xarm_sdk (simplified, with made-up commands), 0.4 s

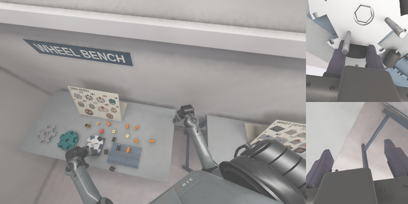R 300 -330 982, 0 0 -100, -3 -100 0, 94. L 426 394 907, 0 -1 -100, -18 -98 1, 37. Base. Camera 212 -30 1809, 36 -21 -91, -50 -87 0
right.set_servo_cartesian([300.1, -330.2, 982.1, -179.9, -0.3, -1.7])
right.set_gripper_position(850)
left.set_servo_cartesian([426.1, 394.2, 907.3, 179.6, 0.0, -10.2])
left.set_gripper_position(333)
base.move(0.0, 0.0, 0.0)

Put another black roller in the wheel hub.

right.set_servo_cartesian([299.7, -330.3, 982.0, -179.9, -0.2, -1.7])
left.set_servo_cartesian([426.1, 394.2, 906.7, 179.8, 0.1, -10.2])
left.set_gripper_position(514)
base.move(-0.1, -0.1, 0.0)
